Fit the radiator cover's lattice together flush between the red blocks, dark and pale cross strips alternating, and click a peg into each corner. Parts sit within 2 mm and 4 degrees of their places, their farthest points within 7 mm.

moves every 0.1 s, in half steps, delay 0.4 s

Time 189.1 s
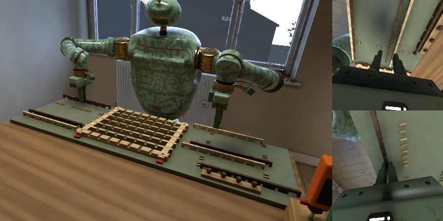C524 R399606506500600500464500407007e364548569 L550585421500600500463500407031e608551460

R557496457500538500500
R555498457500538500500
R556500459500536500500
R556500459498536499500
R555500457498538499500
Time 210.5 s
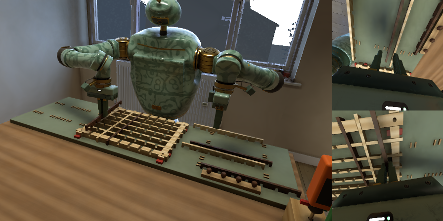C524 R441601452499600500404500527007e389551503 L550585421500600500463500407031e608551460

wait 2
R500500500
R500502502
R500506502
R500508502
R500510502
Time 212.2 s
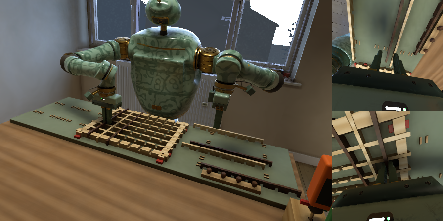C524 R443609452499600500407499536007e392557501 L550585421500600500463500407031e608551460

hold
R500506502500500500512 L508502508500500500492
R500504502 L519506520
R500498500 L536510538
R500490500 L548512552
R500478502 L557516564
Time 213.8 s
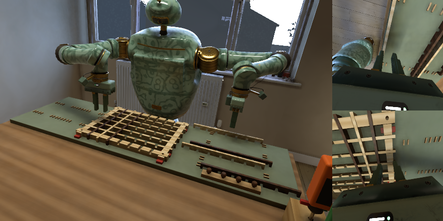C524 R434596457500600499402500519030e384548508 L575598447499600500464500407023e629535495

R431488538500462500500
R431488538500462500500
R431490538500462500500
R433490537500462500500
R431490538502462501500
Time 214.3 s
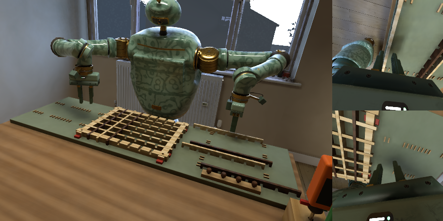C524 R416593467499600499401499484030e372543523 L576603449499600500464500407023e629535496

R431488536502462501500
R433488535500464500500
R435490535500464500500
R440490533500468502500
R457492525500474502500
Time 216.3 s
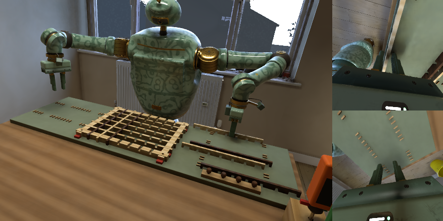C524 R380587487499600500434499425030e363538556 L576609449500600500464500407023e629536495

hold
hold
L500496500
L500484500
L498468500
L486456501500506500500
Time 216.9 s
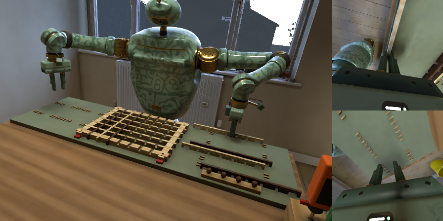C524 R380587487499600500434499425030e363538556 L576609449500600500464500407007e629536495

L471454499500514500500
L448466497500524500500
L426482494500532500500
L416494494500536500500
L416498494500536500500
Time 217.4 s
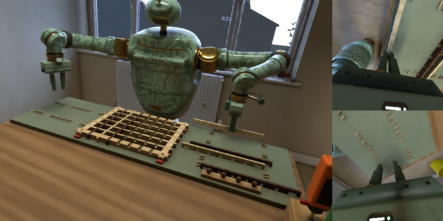C524 R380587487499600500434499425030e363538556 L574602449500600500461500408007e629535495

L416500494500538502500
L414500495500538502500e443546419
L414498495500536500500
L416498494498536500500
L416500494498538500500
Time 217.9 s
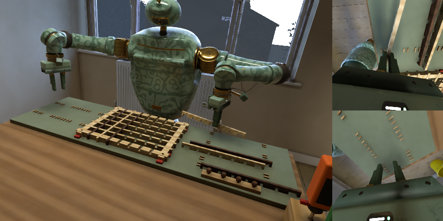C524 R380587487499600500434499425030e363538556 L555598447500600500435500424007e622546478

L416500494500538500500
L416498494500538500500
L416498494500536502500
L417498496500536502500
L417498496499538502500
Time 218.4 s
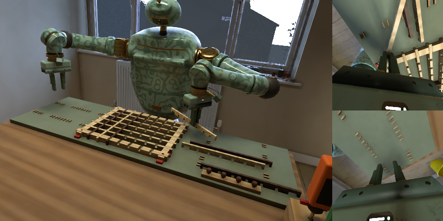C524 R380587487499600500434499425030e363538556 L532598445501600500413500450007e605557458

L416498494499538502500
L416498494500536500500
L416498494500536500500e411518483
L416498494499536502500
L418500494499536502500
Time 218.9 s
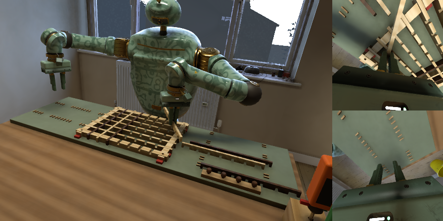C524 R380587487499600500434499425030e363538556 L510598443500600500402500483007e582561445

L418502494498538500500
L420506495500536500500e422508503
L429510495500532502500e434510506
L451518496499522502500
R500498500 L472522497499512502500
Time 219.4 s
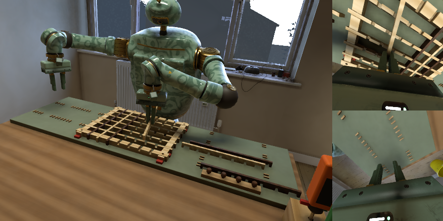C524 R380587487499600500434499425030e363538556 L488598442501600500401501516007e559564441

R500498500 L489516499
hold
hold
hold
hold
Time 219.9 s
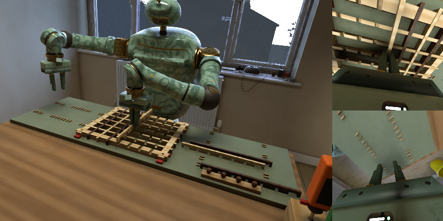C524 R380587486499600500434499425030e363538556 L474602440501600500407501537007e543568443

L502502500
L500504500
L500506500
L500508502
L500510502
L500510502
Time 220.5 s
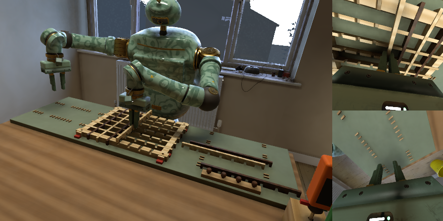C524 R380587486499600500434499425030e363538556 L474603440500600500407500537007e543569443

L500512500
L500514500
L502514501
L502514501
L500514502
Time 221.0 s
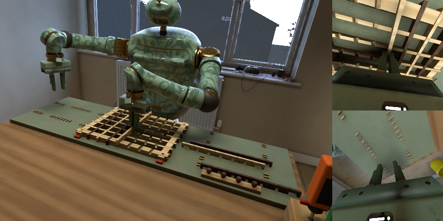C524 R380587486499600500434499425030e363538556 L474605440500600499407501537007e543571444

L500514502
L500514502
L500512502
hold
hold
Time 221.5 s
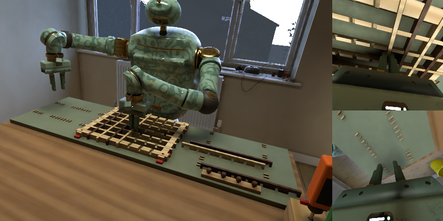C524 R380587486499600500434499425030e363538556 L474608440500600499407501537007e543573445

L500506502500500500512
L500504502
L500502500
L500492500
L502478501
L506464500
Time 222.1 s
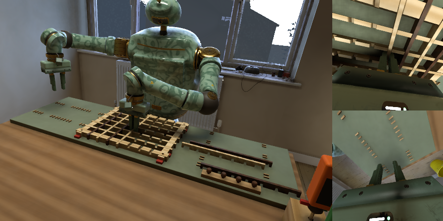C524 R380587487499600500434499425030e363538556 L474609440500600499407500537008e544574445

L523454494500488500500
L544452487502476500495
L561468481502468500500
L571484478500464500500e568484493
L575494477500460500500
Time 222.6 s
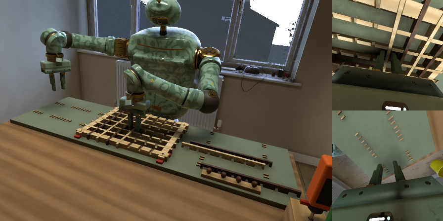C524 R380587486499600500434499425030e363538556 L474605440500600499407500537019e544571444

L575498479500460500500
L575498479500460498500
L573498480501462498500
L573498478502462500500
L575498477500460500500
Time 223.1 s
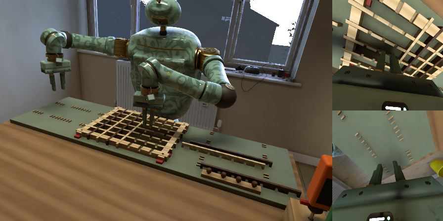C524 R380587486499600500434499425030e363538556 L490598435500600499400500509014e560564441

L575498477500460500500
L575498477500460500500e562494524
L573498480500462500500
L573498480500462498500
L575498477500460498500
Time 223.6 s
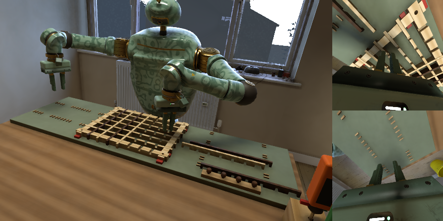C524 R380587486499600500434499425030e363538556 L509598430500600500404500473014e579560444

L575498477502460500500
L575498479502462500500
L573498480500462500500
L573498478500460500500
L573498478500460500500
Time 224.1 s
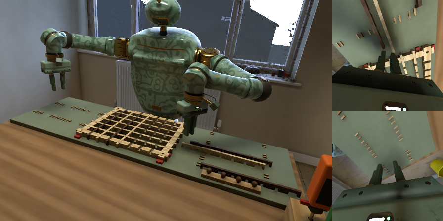C524 R380587486499600500434499425030e363538556 L529598424500600499420499440014e595557451

L571504478500462498500
L565510482500466498500
L546520486500476500500
L525526494500488500500
L510518498
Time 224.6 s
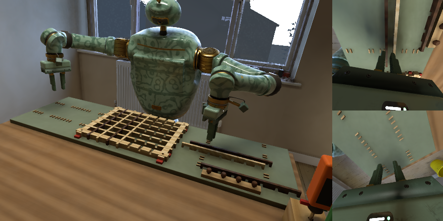C524 R380587486499600500434499425030e363538556 L548597418499600500447500415014e607554459

L502506500500498498500
hold
hold
L500498502
hold
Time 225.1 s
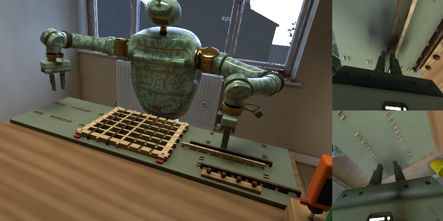C524 R380587486499600500434499425030e363538556 L558602415499600500463500407014e611553464

L500506502
L500520502
L500528502
L500526500
L500518500
L500510500
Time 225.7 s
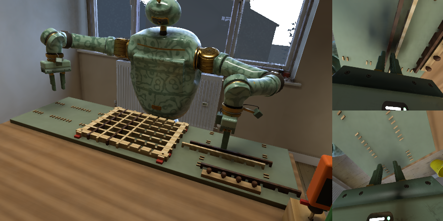C524 R380587486499600500434499425030e363538556 L558603415500600500464500407014e611554464

hold
hold
L500498502498500500486
hold
hold
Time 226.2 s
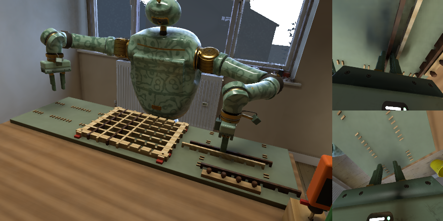C524 R380587486499600500434499425030e363538556 L558609415500600500464500407014e611555464

hold
L500496500
L500484500
L499468502
L491456506500506500500
L480454509500514500500
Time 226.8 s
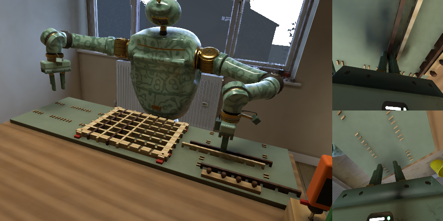C524 R380587486499600500434499425030e363538556 L558609415500600499464499407007e612555464

L463466517502524500500
L448482523502532500500
L443492527500536500500
L443498527500538500500
L443498527500538502500
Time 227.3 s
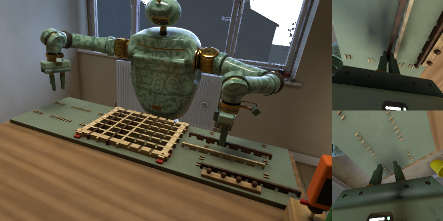C524 R380587486499600500434499425030e363538556 L556600416500600499457499410007e611553463

L441498527500538502500
L441498529500536500500
L441500529500536500500
L443500527500538500500
L443498527500538500500
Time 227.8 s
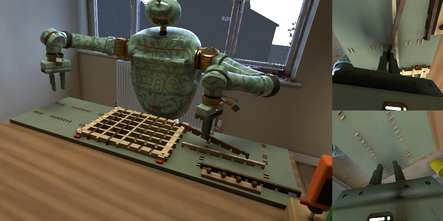C524 R380587486499600500434499425030e363538556 L541598423500600500430500429007e604555457

L443498527500536500500
L443498527500536502500
L443498527500536502500
L443498529500538500500
L441500529500538500500
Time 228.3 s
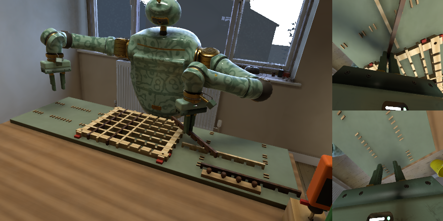C524 R380587486499600500434499425030e363538556 L525598430500600500410500457007e594558451

L441500527500536500500e442516484
L443498527500536502500
L443498527500536502500
L443500527498536500500
L443500527498536500500
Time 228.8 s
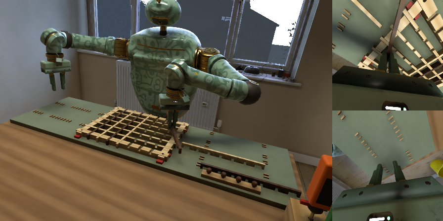C524 R380587486499600500434499425030e363538556 L510598437501600500401501489007e581560445

L445504526500536500500
L451510525500532502500
L465518517500522502500
L482522509500512500500e479530507
L493514504500506500500
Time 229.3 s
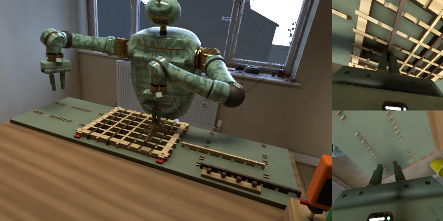C524 R380587486499600500434499425030e363538556 L494598443500600499403501523007e566563441

L499506502
hold
hold
hold
L500500502
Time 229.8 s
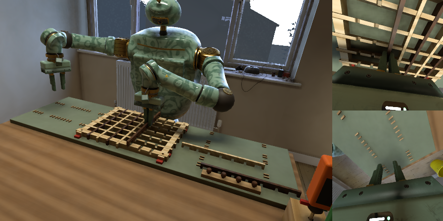C524 R380587486499600500434499425030e363538556 L488603446500600500407500537007e557568442

L500502502
L500506502
L500510500
L500510500
L500510502
L500512502
L500512502500500500500
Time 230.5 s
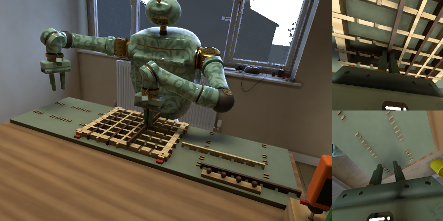C524 R380587486499600500434499425030e363538556 L488604446500600500407500537007e557569442

L500512500
L500514500
L500516502
L500514502
L500514502
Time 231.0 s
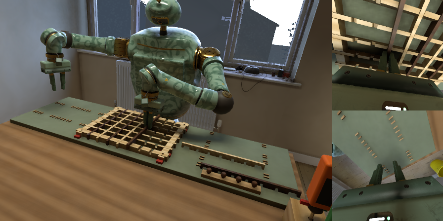C524 R380587486499600500434499425030e363538556 L488606446500600500407500537007e557571443

L502512501
hold
hold
hold
L500506502500500500512
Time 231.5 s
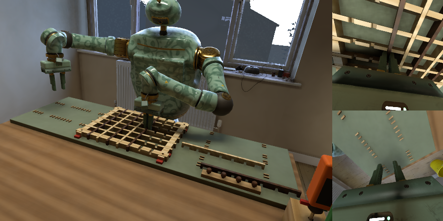C524 R380587487499600500434499425030e363538556 L488609446500600499407500537007e557573444

L500504502
L500498500
L500490500
L500478502
L504466499500498500500
L518456491500488500500
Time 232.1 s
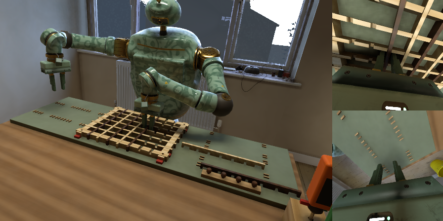C524 R380587486499600500434499425030e363538556 L488609446500600499407500537019e557574444

L535454483500476500503
L547468474500468500500
L552484470502462500500e552484501
L554496470502460500500
L556498469500460500500
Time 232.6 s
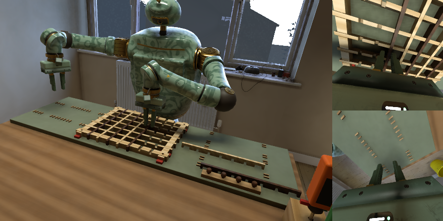C524 R380587486499600500434499425030e363538556 L490602445500600499405500531020e559568442

L556498469500462498500
L556498469500462498500
L554498470500460500500
L556498469500460500500
L556498469500460500500
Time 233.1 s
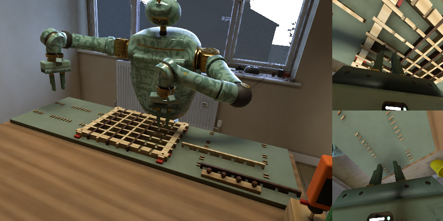C524 R380587486499600500434499425030e363538556 L504598437500600499400500497022e572562442

L554498470500462500500
L554498470500462500500
L554498470500460500500
L556498469500460498500
L556498469500462498500
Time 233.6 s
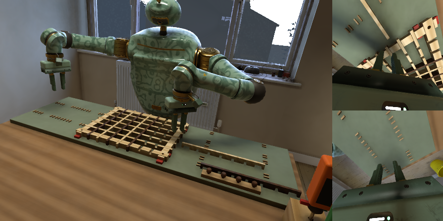C524 R380587486499600500434499425030e363538556 L518598429500600500408500462022e586559446

L554496470500462500500
L554496470500460500500
L554498470500460500500
L554500470500462500500
L552504470500464500500
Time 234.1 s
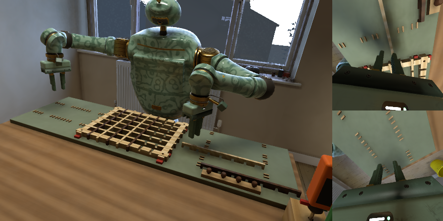C524 R380587486499600500434499425030e363538556 L533598421500600500427500432022e596556452

L547510474498466499500
L534520481498476499500
L520526491500486500500
L507516496
L502506500
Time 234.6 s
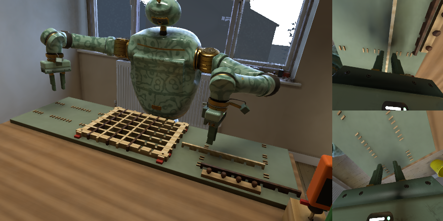C524 R380587486499600500434499425030e363538556 L547598413499600500455500411022e603554456

hold
hold
hold
hold
L499498502
hold
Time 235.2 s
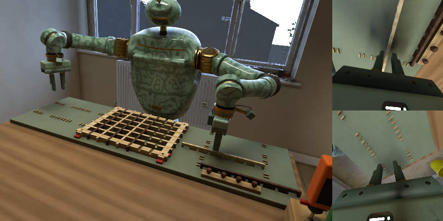C524 R380587486499600500434499425030e363538556 L551602411499600500463500407022e605555458

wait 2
L500512500
L500526500
L500530500
L500524502
L500512502
L500504502
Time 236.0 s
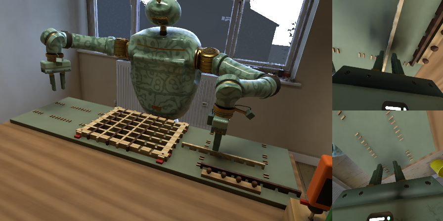C524 R380587486499600500434499425030e363538556 L550603411499600500463500407022e605555458

hold
L500500500500500500478
hold
hold
hold
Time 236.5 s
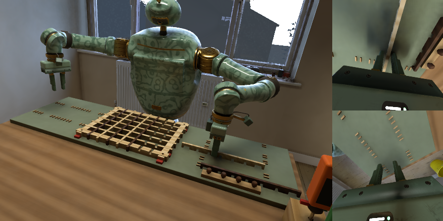C524 R380587486499600500434499425030e363538556 L550608411499600500463500407022e605557458

L502496501
L502484501
L499468502
L491456506500506500500
L484454510500514500500
L473466517500524500500
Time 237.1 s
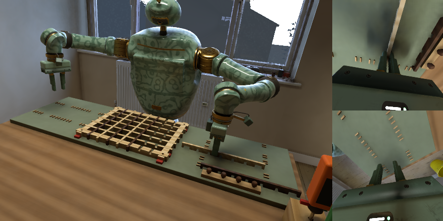C524 R380587486499600500434499425030e363538556 L550608411499600500463500407007e605557458

L463482524500532500500
L457492527500536500500
L455496528500538500500
L457498527500538500500
L457500527500538500500e476516485
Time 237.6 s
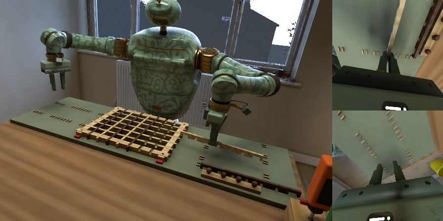C524 R380587486499600500434499425030e363538556 L546599414499600500452499412007e604554457

L457500527500536500500
L455500528500536500500
L455498528500536500500
L457498527500538500500
L457498527500538500500
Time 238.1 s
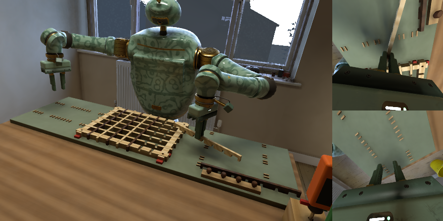C524 R380587486499600500434499425030e363538556 L535598421500600500425500434007e599556453

L457498527500536502500
L457498527500536502500
L457500527500536500500
L457500527500536500500
L455498528500538500500
